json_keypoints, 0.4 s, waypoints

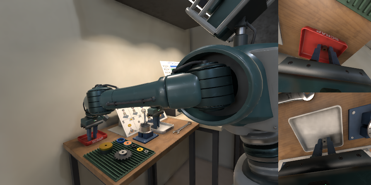R 472 -121 899, -1 -1 -100, -2 100 -1, 16. L 655 223 901, 17 2 -99, -19 98 -1, 26. Base. Camera -59 558 1227, 70 -71 -13, -72 -70 -6
{"right": {"points": [472.8, -119.2, 1019.4, 472.4, -138.5, 899.7, 471.5, -102.6, 899.2]}, "left": {"points": [634.9, 219.7, 1018.7, 650.9, 245.2, 900.3, 659.7, 200.0, 900.7]}, "base": [0.0, 0.0, 0.000]}

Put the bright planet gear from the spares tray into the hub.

{"right": {"points": [472.3, -118.2, 1048.3, 471.7, -133.4, 928.5, 471.1, -105.7, 928.2]}, "left": {"points": [630.6, 220.4, 1047.0, 642.1, 265.4, 928.3, 657.8, 180.9, 928.9]}, "base": [-0.1, 0.1, 0.000]}
